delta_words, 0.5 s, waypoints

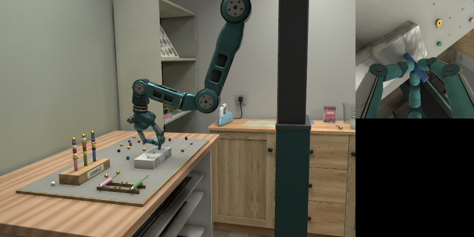R -89 320 1406, 48 83 28, 81 -54 22, 9, tips 0 -10 151, 12 7 152, -12 7 152. Base. Camera 405, 0 16 99, 100 3 0

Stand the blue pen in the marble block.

R left 5 down 4 away 2 tipnear 3 tipright 9 close 9t500502499i492497496m506496497
